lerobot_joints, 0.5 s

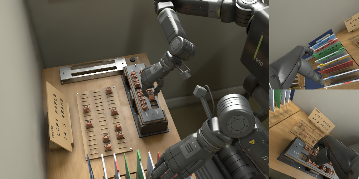R joints 81 49 -86 129 -137 90 -92, 432 -168 134, 1 0 -100, 99 -16 1, 6, tips 15 32 124, 16 62 125, 7 45 63, -10 43 56, -22 42 51. L joints 78 37 -40 97 52 -105 37, 551 230 325, -1 0 -100, -100 0 1, 96, tips 15 12 123, 21 -106 124, 4 -106 125, -13 -107 122, -28 -104 102. Torso joints 282. Base. Camera 777 508 1015, -25 -61 -75, -93 37 1
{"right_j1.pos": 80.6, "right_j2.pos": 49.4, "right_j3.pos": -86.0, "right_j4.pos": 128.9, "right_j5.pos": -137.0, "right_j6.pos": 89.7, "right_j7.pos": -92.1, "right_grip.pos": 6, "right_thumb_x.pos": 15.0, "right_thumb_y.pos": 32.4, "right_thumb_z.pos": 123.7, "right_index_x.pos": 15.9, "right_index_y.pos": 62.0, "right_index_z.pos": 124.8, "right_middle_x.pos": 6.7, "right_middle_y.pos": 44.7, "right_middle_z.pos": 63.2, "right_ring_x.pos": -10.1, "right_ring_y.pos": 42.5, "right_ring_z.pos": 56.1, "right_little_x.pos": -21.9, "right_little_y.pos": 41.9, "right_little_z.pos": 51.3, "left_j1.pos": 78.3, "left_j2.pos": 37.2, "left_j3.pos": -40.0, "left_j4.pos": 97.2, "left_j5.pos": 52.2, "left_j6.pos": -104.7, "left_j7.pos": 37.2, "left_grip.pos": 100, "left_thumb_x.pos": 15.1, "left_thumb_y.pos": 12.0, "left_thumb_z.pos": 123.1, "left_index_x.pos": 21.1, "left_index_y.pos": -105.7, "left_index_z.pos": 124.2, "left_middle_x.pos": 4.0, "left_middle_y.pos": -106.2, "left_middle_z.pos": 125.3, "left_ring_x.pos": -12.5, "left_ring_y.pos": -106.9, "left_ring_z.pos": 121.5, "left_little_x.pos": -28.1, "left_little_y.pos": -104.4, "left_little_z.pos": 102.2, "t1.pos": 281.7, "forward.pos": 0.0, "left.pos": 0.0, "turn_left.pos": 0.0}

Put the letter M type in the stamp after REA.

{"right_j1.pos": 77.0, "right_j2.pos": 49.4, "right_j3.pos": -88.4, "right_j4.pos": 130.0, "right_j5.pos": -141.6, "right_j6.pos": 88.8, "right_j7.pos": -89.6, "right_grip.pos": 0, "right_thumb_x.pos": 16.0, "right_thumb_y.pos": 43.8, "right_thumb_z.pos": 120.2, "right_index_x.pos": 17.5, "right_index_y.pos": 50.4, "right_index_z.pos": 121.3, "right_middle_x.pos": 6.7, "right_middle_y.pos": 44.7, "right_middle_z.pos": 63.1, "right_ring_x.pos": -10.6, "right_ring_y.pos": 42.1, "right_ring_z.pos": 56.6, "right_little_x.pos": -21.3, "right_little_y.pos": 41.0, "right_little_z.pos": 52.0, "left_j1.pos": 78.3, "left_j2.pos": 37.2, "left_j3.pos": -40.0, "left_j4.pos": 97.2, "left_j5.pos": 52.2, "left_j6.pos": -104.7, "left_j7.pos": 37.2, "left_grip.pos": 100, "left_thumb_x.pos": 15.1, "left_thumb_y.pos": 12.0, "left_thumb_z.pos": 123.1, "left_index_x.pos": 21.1, "left_index_y.pos": -105.7, "left_index_z.pos": 124.2, "left_middle_x.pos": 4.0, "left_middle_y.pos": -106.2, "left_middle_z.pos": 125.3, "left_ring_x.pos": -12.5, "left_ring_y.pos": -106.9, "left_ring_z.pos": 121.5, "left_little_x.pos": -28.1, "left_little_y.pos": -104.4, "left_little_z.pos": 102.2, "t1.pos": 281.6, "forward.pos": 0.0, "left.pos": 0.0, "turn_left.pos": 0.0}
